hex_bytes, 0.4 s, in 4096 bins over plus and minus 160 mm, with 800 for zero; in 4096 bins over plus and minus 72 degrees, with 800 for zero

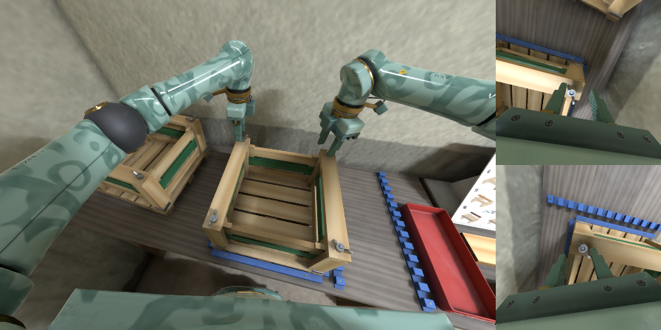R 242 357 368, 0 100 0, 24 0 -97, 44. L -26 356 434, 0 100 0, 17 0 98, 44. Base. Camera 1383, 0 77 64, 100 0 0

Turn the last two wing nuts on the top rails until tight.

72070E80680C80065F99B8D08FF8088017F468E99D800800800
